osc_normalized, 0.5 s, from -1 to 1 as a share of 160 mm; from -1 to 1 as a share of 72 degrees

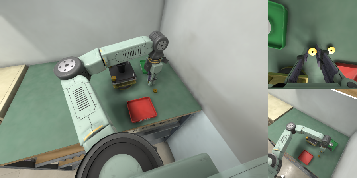R 632 -235 35, 0 0 -100, -99 -16 0, 24. Base. Head -15 52. Camera 229 -20 519, 60 -16 -79, -26 -96 0

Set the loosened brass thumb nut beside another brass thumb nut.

[0.002, 0.001, -0.070, 0.001, 0.001, -0.004, 0.36, 0.000, 0.000, 0.000, 0.000, 0.000]
